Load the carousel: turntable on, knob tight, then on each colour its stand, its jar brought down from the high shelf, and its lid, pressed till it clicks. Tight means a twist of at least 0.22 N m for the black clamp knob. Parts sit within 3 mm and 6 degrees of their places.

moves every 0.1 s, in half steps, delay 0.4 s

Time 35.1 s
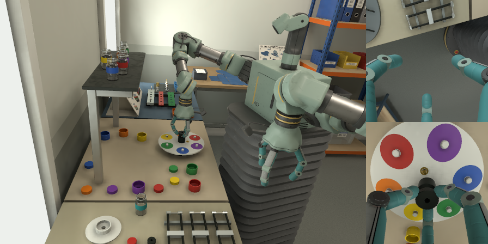C526 R511655540499600500442500419029t500478646i518510646m480513646e505560600 L568605401500600500467500594084t500550647i544475647m456475647e631561375

Rt501518491i475486484m523487487
Rt501519491i474485484m524487487
R502500502500512500500t501519491
R502500502500534500500t501519491
R502500502500568500500e498534512
R502500502500602500500
R500500502500628500500
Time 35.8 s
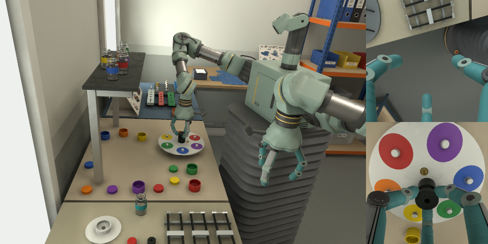C526 R511655540499600500442500419028t500478646i518510646m480512645e505561600 L568605401500600500467500594084t500550647i544475647m456475647e631561375

R500500502498642500500
R500500502498648500500t501519491i473487484m522485487
R500500502498648500500
R500500502498648498500t501519491i472489484m521484487
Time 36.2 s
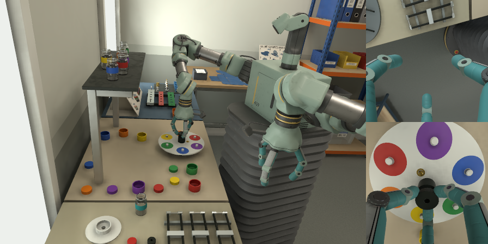C526 R511655540500600501415500447028t500478645i519509646m481514645e505566603 L568605401500600500467500594084t500550647i544475647m456475647e631560375

R500500502500648498500
R501500504500648500500t501518491i472491484m521482487
R501500504500648500500
R503500504498646500500
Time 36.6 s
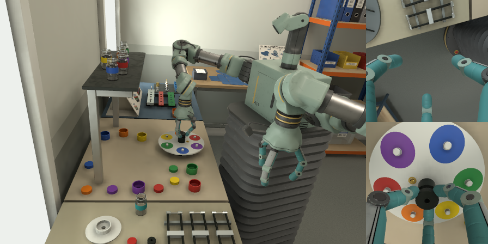C526 R511655540500600500403500525028t500478645i519508646m481515645e505572606 L568605401500600500467500594084t500550647i544475647m456475647e631561375

R503500504498646500500
R503500504498646500500t501518491i472491484m521482486
R503500504500648500500
R505500503500648500500e503528504
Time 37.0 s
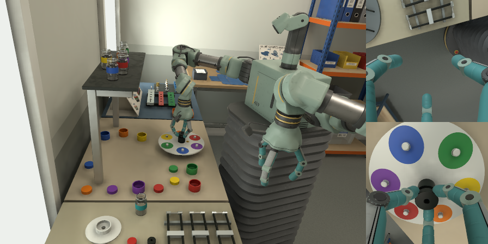C526 R510655540500600500453500588028t500478645i518508645m481514645e506578608 L568605401500600500467500594084t500550647i544475647m456475647e631560375

R505500503498648500500t501518491i471492484m520481486
R505500503498646500500
R504500501498646500500
R504500501498646500500e504534499
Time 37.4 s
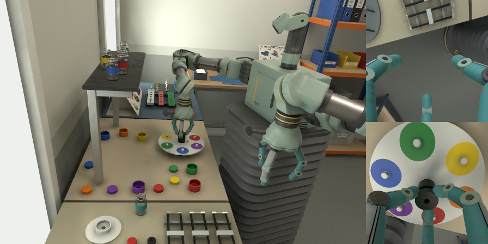C526 R510655540499600499533501595027t500478645i518508645m481514645e507584610 L568605401500600500467500594084t500550647i544475647m456475647e631560375

R504500499498646500500
R504500499500648500500
R504500499500648500500
R502500498500648500500
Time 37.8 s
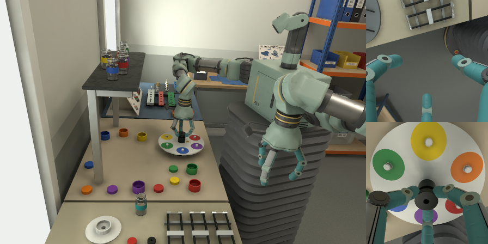C526 R510655541499600499591502540027t500478645i517509645m479513645e508589611 L568605401500600500467500594084t500550647i544475647m456475647e631560375

R502500498498646500500t501519491i474492485m524482486e503536495
R502500498498646500500
R500500498498646500500
R500500498500646500500
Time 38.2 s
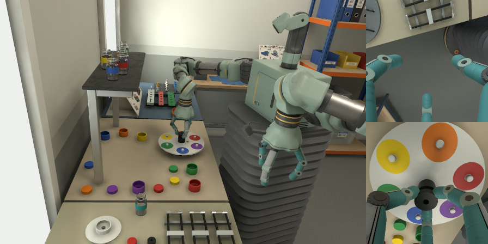C526 R511655541499600500592501460028t500478645i516510645m478512646e509595611 L568605401500600500467500594084t500550647i544475647m456475647e631560375

R500500498500648500500
R498500500500632500500
R498500500500606502500
R498500502500570502500
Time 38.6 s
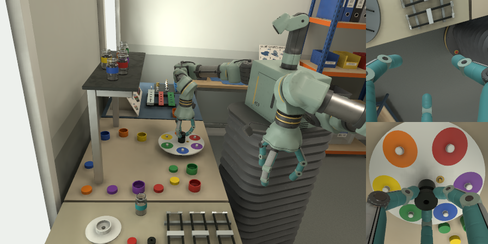C526 R511655540499600500533501406028t500478645i516510645m478512646e510601610 L568605401500600500467500594084t500550647i544475647m456475647e631561375

R498500502500538500500
hold
hold
Rt501518491m525483485
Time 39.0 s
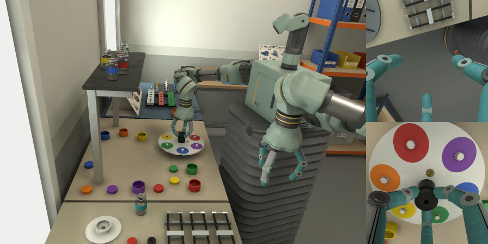C526 R511655540499600501461501408028t500479645i516510645m478512646e511606609 L568605401500600500467500594084t500550647i544475647m456475647e631561375

R499500504
Rt501514494i481492490m519487490
R500500502500494500500t500505498i493497497m507495497
R500498502500482500500t500499500i501500500m499500500
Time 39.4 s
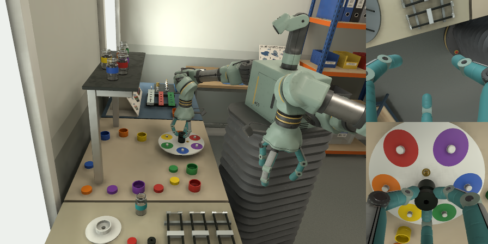C526 R511655540500600501454501411028t500478645i516510645m478513646e511607609 L568605401500600500467500594084t500550647i544475647m456475647e631561375

R500498502500442500500t500498500i501501500m498501500
R500498502498402500500t500497500i502502500m498501500
R498498502498370500500t500496500i503502500m497502500
R500496502500358500500t500493500i509504500m496503500
R501496504500354500500t500495500i510504500m498502500
R500496502500354500500t500497501
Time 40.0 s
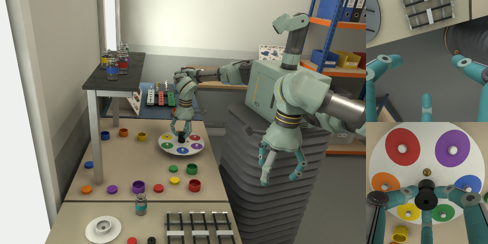C526 R511655540499600501477501403033t500475646i518512646m476514646e510605609 L567605401500600500467500594084t500550647i544475647m456475647e631561375

R498496502500352500500t500499501i503501501
R498496502500352500500
R500496502500352500500
R500498502500354500500
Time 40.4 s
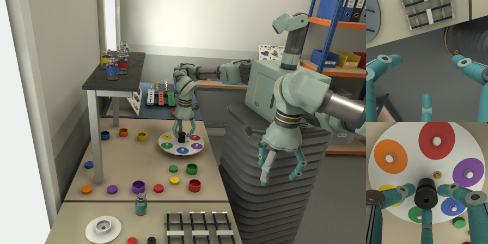C526 R511655540499600500554500416046t500469646i527516646m473516646e509599610 L568605401500600500467500594084t500550647i544475647m456475647e631561375

R502498502500354500500m500500501
R502498502500354500500
R502498502500352500500
R502498502500352500500
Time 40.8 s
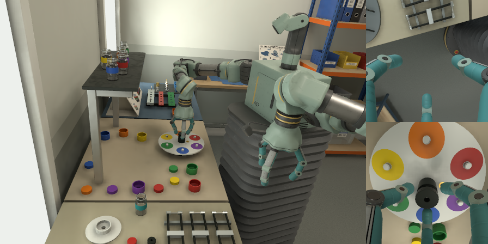C526 R510655540499600500596500474047t500469647i528516647m473516646e508593610 L568605401500600500467500594084t500550647i544475647m456475647e631561375

R500498502500352502500
R500498502500354502500
R502498502500354502500e493460491
R502498502502354500500
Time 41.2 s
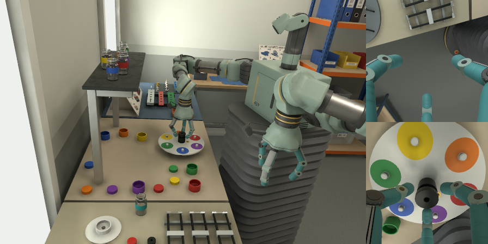C526 R511655540500600500585500553047t500469647i528516647m473516647e507587610 L568605401500600500467500594084t500550647i544475647m456475647e631561375

R502496502502352500500
R500496502500352500500
R500498502500352500500
R502498502500354500500
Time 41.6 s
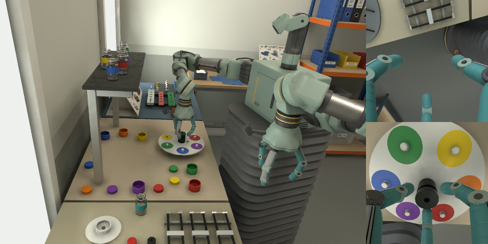C526 R511655540499600500519500598047t500469647i528516647m473516647e506581609 L568605401500600500467500594084t500550647i544475647m456475647e631561375

R502498502500354500500
R502498502500354500500
R502498502500352500500e497460480
R500498502500352500500
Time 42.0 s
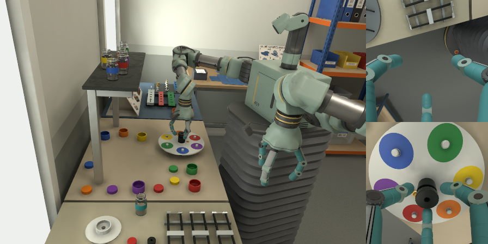C526 R510655540499600500440500580047t500469647i528516647m473516647e506576607 L568605401500600500467500594084t500550647i544475647m456475647e631561375

R500498502502352500500
R500496502500354502500
R502498502500354502500
R502498502500358500500
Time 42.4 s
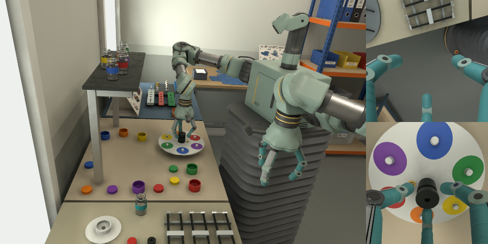C526 R511655540500600500400500510047t500469647i528516647m473516647e505570605 L568605401500600500467500594084t500550647i544475647m456475647e631561375

R502498502502382500500
R502498502502412500500
R502498502500448500500
hold
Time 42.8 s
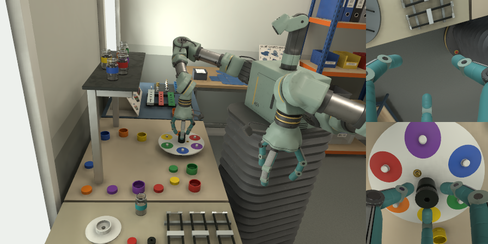C526 R511655540499600499432499427047t500469647i528516647m473516647e505564603 L568605401500600500467500594084t500550647i544475647m456475647e631561375

hold
hold
hold
Rt500505500i496498500m504497500
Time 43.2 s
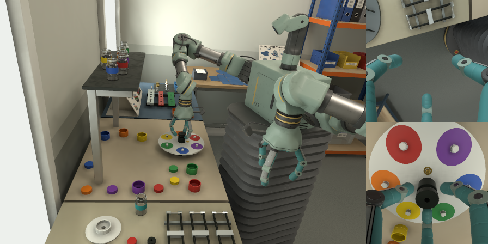C526 R511655540500600500465500406047t500469647i528516647m473516647e505561601 L568605401500600500467500594084t500550647i544475647m456475647e631561375

Rt500506500i495497500m505497500
Rt500506500i495497500m505497500
Rt500506500i495497500m505497500
Rt500506500i495497500m505497500
Rt500501500i495497500m505497500
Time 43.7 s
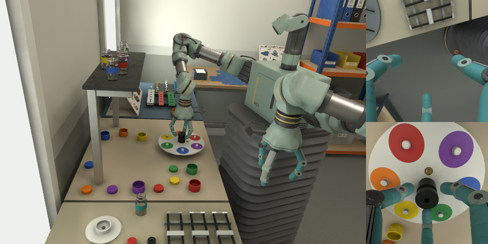C526 R511655540500600500466499406043t500471647i526515647m474515647e505561601 L568605401500600500467500594084t500550647i544475647m456475647e631561375

Ri495497499m501499499
Rt500506498i495497498m506496497
Rt500513495i488494494m513492493
R500498502t500515494i486492492m516491492
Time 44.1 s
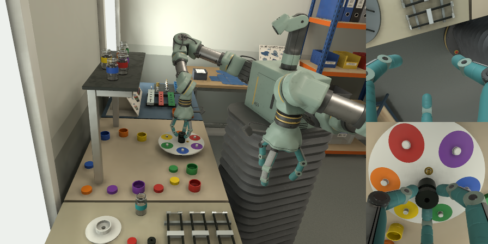C526 R511655540500600500466500406032t500477648i521512647m479513648e505561601 L568605401500600500467500594084t500550647i544475647m456475647e631561375

R500498502500504500500t500513495i486492493
R500496502500522500500
R502496500500550500500
R502496500500588500500
R502496500500620500500
R502496502498642500500t500513495i485492493m515491493
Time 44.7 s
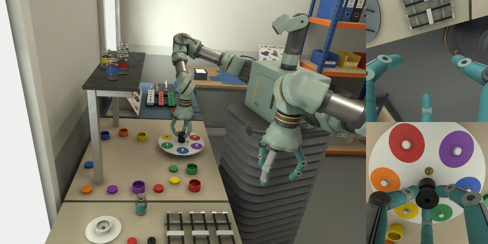C526 R511655540500600500465500406029t500478647i519511647m480512646e505562601 L568605401500600500467500594084t500550647i544475647m456475647e631561375

R502498502498650502500i486493493m514491494
R502498502498652502500t500514494i484491492m516490492
R500498502500654500500t500515493i482490490m518489491e500530512
R500498502500654500500t500517492i480489489m519488489
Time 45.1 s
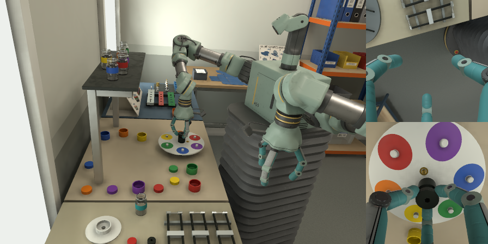C526 R511655540500600500425500434029t500478647i520511647m480512646e505566603 L568605401500600500467500594084t500550647i544475647m456475647e631561375

R500496502500654500500
R500498502498654500500m519488490
R500496502498654500500
R500496502498654500500
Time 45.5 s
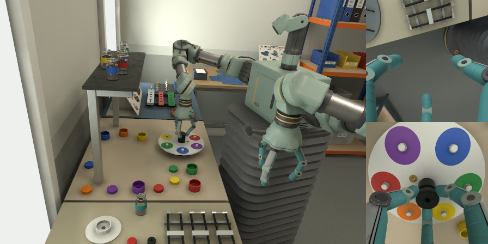C526 R511655540500600500401500513028t500478647i520511647m481512647e505571606 L568605401500600500467500594084t500550647i544475647m456475647e631561375

R500496502500654500500
R501498504500654500500
R503498504500654500500
R503498504500654500500
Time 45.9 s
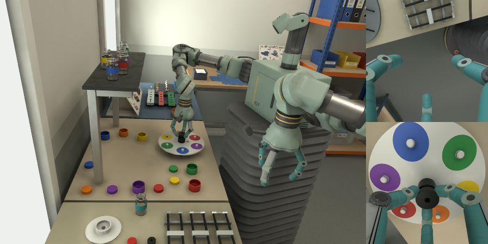C526 R511655540500600500445500584028t500478647i520511647m481511646e506578608 L568605401500600500467500594084t500550647i544475647m456475647e631561375

R503496504500654500500
R503496504500654500500e503528504
R503498504500654500500
R503498504500654500500
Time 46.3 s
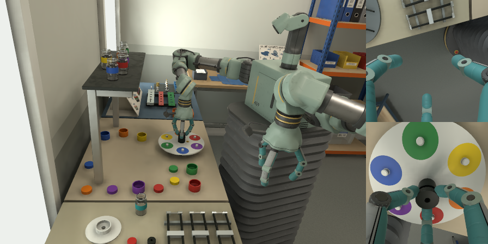C526 R510655540500600500528500596028t500478647i519511646m480511647e507584609 L568605401500600500467500594084t500550647i544475647m456475647e631561375

R502496502500654500500
R502496502500654500500
R504496501500654500500
R504498501498654500500
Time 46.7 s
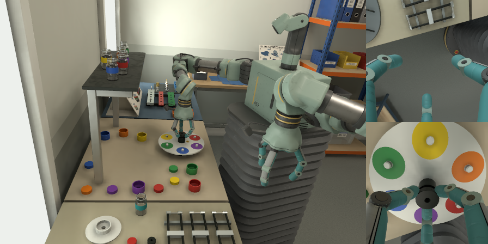C526 R510655540500600500591500541028t500478647i519511646m480511647e507589610 L568605401500600500467500594084t500550647i544475647m456475647e631561375

R504498501498654500500
R504498501498654500500
R502498502500654500500
R502498502500654500500
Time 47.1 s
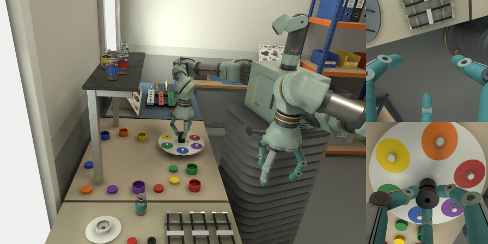C526 R510655540500600500590500457028t500478647i519511646m480511647e509596610 L567605401500600500467500594084t500550647i544475647m456475647e631561375

R502498500500650500500
R502496500500624500500
R502496500498590500500
R502496502498552500500
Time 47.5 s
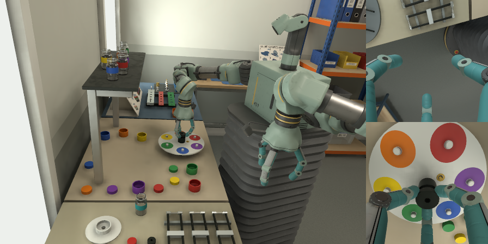C526 R510656540499600500526500403028t500478647i519511646m480511647e510603610 L568605401500600500467500594084t500550647i544475647m456475647e631561375

Rt500512495i486492493m513492494
R502496500500510500500
hold
hold
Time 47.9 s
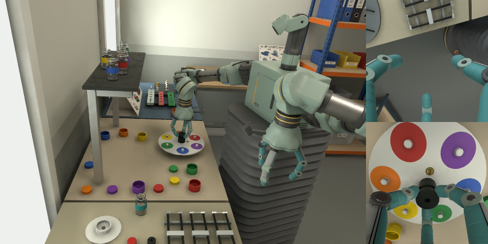C526 R510656540500600500460500408028t500478647i519511646m480511647e511608610 L568605401500600500467500594084t500550647i544475647m456475647e631561375

Ri485491492m514491493
R502498502500496500500t500507498i492495497m507495497
R502498502500490500500t500501500i499500500m500500501
R502500502500464502500t500499500i501501500m499501500
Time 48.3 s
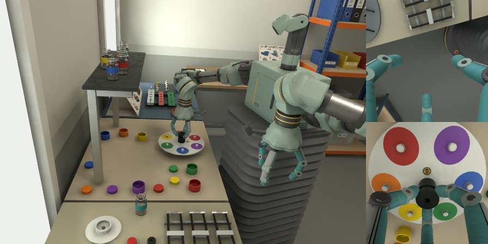C526 R511656540500600500454500411029t500478647i520511647m480512647e511608609 L568605401500600500467500594084t500550647i544475647m456475647e631561375

R502500502500424502500t500497500i502501500m498502500
R500500502500386500500t500496499i504501499m497502499
R500498502500364500500t500492499i507503499m494504499
R500496502500356500500i508504499m495503499
R502496502500354500500i504503500e492454501
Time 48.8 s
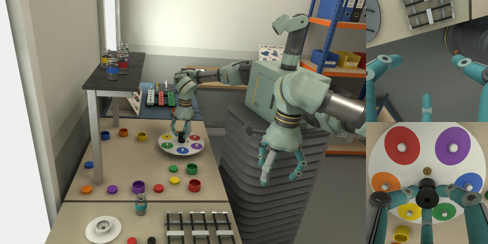C526 R511656540499600500463499407032t500476647i520512647m478512648e511607610 L568605401500600500467500594084t500550647i544475647m456475647e631561375

R502496502502354500500
R502496502502354500500
R502498502502352500500
R502498502500352500500
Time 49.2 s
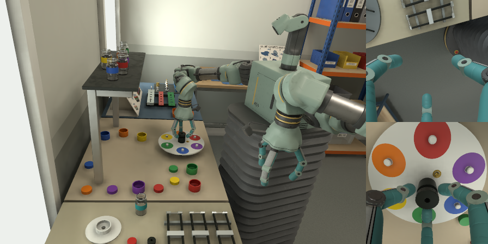C526 R510656540499600499536500407046t500469646i527515646m473516646e510601611 L568605401500600500467500594084t500550647i544475647m456475647e631561375

R500498502500352500500
R500498502500354500500
R502498502500354500500
R502496502500354500500
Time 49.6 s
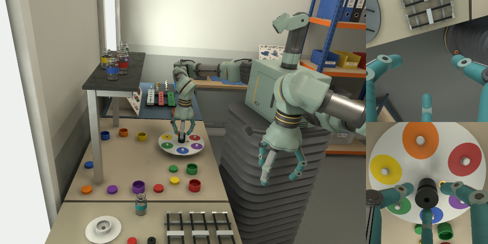C526 R511656540500600500593500463048t500468646i528516646m472516646e508594610 L568605401500600500467500594084t500550647i544475647m456475647e631560375

R502496502500352500500e493458491
R502496502500352500500
R502498502500352500500
R502498502500354500500
